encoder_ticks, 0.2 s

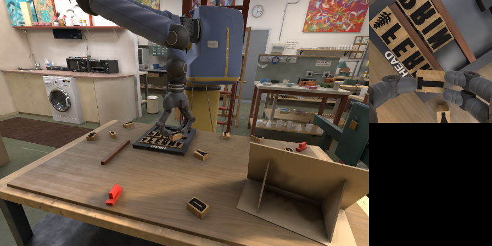R joints 103 57 -121 114 -69 -2 31, 661 -393 960, 0 0 -100, -39 92 0, 39, tips 0 -32 159, 15 30 160, -15 30 160. Torso joints 811. Base. Camera 1318 -522 1266, -90 23 -36, 24 97 3
3225,2698,672,3341,1258,2030,2404,39,0,-32,159,15,30,160,-15,30,160,811,0,0,2048

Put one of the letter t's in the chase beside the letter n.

3231,2707,660,3373,1260,2023,2231,24,0,-20,153,15,20,156,-15,20,156,811,0,0,2048
